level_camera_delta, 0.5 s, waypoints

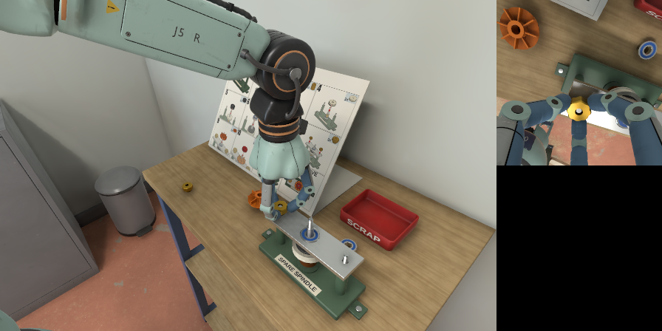R 26 372 376, -1 100 -1, 51 0 -86, 21, tips 0 -19 146, 16 10 146, -16 9 146. Base. Camera 486, -5 59 80, 100 9 0

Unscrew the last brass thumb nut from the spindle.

R499499500501364501485t500513494i486489491m516492491 B500500500
